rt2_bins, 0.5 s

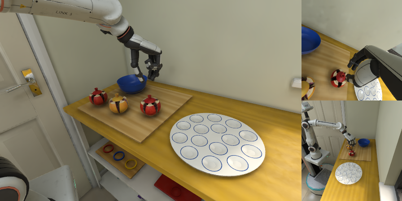R 588 226 206, 0 0 -100, 100 5 0, 25, tips 21 43 176, 33 90 178, 9 90 178, -14 57 94, -31 56 84. Base. Camera 282 -365 452, 41 77 -48, 86 -51 -9

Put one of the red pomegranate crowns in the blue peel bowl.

0 128 128 97 128 128 128 207 128 128 128 128 128 128 128 128 128 128 128 128 128 128 128 128 128 128
